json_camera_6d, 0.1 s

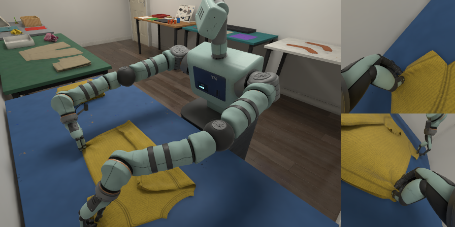R -378 140 795, 0 82 57, 52 48 -70, 0, tips 14 37 100, 18 48 103, 3 50 102. L -218 316 544, -1 82 57, 78 -36 52, 0, tips 14 -38 100, 18 -50 103, 4 -49 102. Base. Camera 582, 0 -82 -57
{"right": {"position": [-0.378, 0.140, 0.795], "rotation": [0.854, -0.296, 0.429, 0.521, 0.485, -0.702], "gripper": 0.000, "thumb": [0.014, 0.037, 0.100], "index": [0.018, 0.048, 0.103], "middle": [0.003, 0.050, 0.102]}, "left": {"position": [-0.218, 0.316, 0.544], "rotation": [-0.630, -0.448, 0.635, 0.777, -0.357, 0.518], "gripper": 0.000, "thumb": [0.014, -0.038, 0.100], "index": [0.018, -0.050, 0.103], "middle": [0.004, -0.049, 0.102]}, "base": [0.000, 0.000, 0.000]}

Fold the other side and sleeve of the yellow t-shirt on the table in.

{"right": {"position": [-0.376, 0.144, 0.794], "rotation": [0.853, -0.297, 0.429, 0.522, 0.485, -0.701], "gripper": 0.000, "thumb": [0.016, 0.052, 0.093], "index": [0.017, 0.035, 0.098], "middle": [0.003, 0.045, 0.101]}, "left": {"position": [-0.215, 0.317, 0.547], "rotation": [-0.630, -0.447, 0.635, 0.777, -0.361, 0.516], "gripper": 0.000, "thumb": [0.015, -0.053, 0.092], "index": [0.017, -0.036, 0.098], "middle": [0.004, -0.044, 0.101]}, "base": [0.000, 0.000, 0.000]}
